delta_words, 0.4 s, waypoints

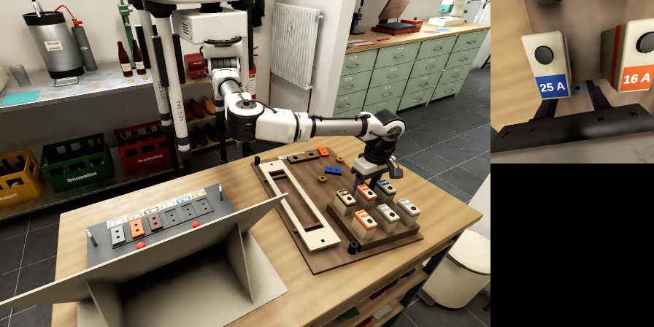R 358 550 596, 0 100 1, -91 1 -41, 53. Base. Camera 579, -1 60 80, 100 1 0

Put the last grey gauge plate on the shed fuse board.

R left 16 up 28 near 1 cw 3 close 10 B500500500
